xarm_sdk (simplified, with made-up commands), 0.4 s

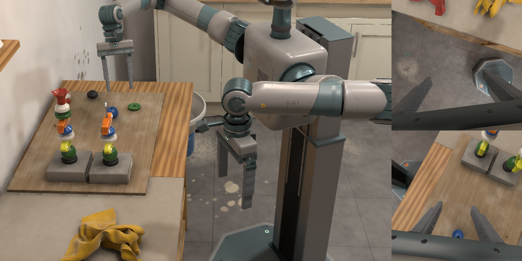R 517 -324 1064, 4 34 -94, 99 -14 -1, 72. L 444 477 1148, 0 0 -100, 0 -100 0, 128. Base. Camera 968 1493 2018, -33 -79 -52, -92 38 0
right.set_servo_cartesian([517.3, -324.4, 1064.1, -179.3, -20.1, 81.5])
right.set_gripper_position(477)
left.set_servo_cartesian([443.8, 477.3, 1148.1, 179.9, 0.1, 0.1])
left.set_gripper_position(850)
base.move(0.0, 0.0, 0.0)

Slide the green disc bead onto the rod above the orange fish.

right.set_servo_cartesian([476.0, -410.0, 1005.1, -179.4, -25.7, 88.2])
left.set_servo_cartesian([443.6, 477.1, 1148.4, 180.0, 0.1, 0.1])
